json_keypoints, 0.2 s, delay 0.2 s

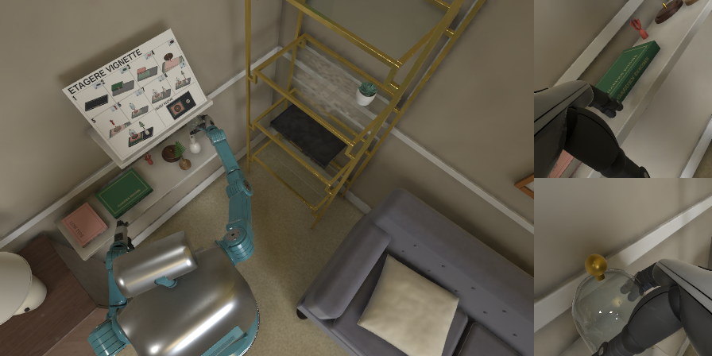R 784 -451 887, 64 48 -60, 58 -81 -3, 86, tips 15 -6 125, 20 96 127, 4 94 126. L 482 95 830, 20 -5 -98, -95 24 -20, 96, tips 15 12 123, 21 -106 124, 4 -106 125. Base. Camera -136 -117 2169, 32 -31 -89, -61 -79 5
{"right": {"points": [707.0, -508.3, 958.9, 753.4, -407.9, 888.4, 815.0, -494.3, 885.7], "thumb": [14.9, -6.0, 124.8], "index": [20.3, 96.0, 126.7], "middle": [3.8, 94.1, 125.8]}, "left": {"points": [458.2, 100.3, 947.9, 426.7, 108.9, 818.7, 536.7, 80.5, 842.1], "thumb": [15.2, 12.0, 123.1], "index": [21.2, -105.6, 124.2], "middle": [4.1, -106.2, 125.3]}, "base": [0.0, 0.0, 0.000]}

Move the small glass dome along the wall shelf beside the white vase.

{"right": {"points": [722.0, -497.8, 957.8, 772.2, -403.6, 886.3, 825.3, -478.2, 884.0], "thumb": [15.2, 4.8, 127.6], "index": [20.6, 90.1, 127.7], "middle": [4.5, 84.7, 125.4]}, "left": {"points": [458.0, 100.4, 948.0, 426.5, 108.9, 818.8, 536.5, 80.5, 842.2]}}
